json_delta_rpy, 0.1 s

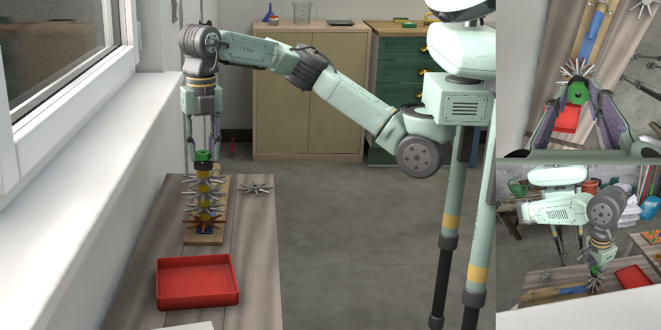R 742 154 207, 0 0 -100, -91 -40 0, 35. Base. Camera 521 1411 644, 9 -93 -35, -100 -9 0

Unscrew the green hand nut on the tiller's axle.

{"arm": {"position": {"x": -0.2, "y": 0.1, "z": 0.3}, "rotation": {"roll": 0.0, "pitch": 0.0, "yaw": 11.9}, "grip": 0.23}}
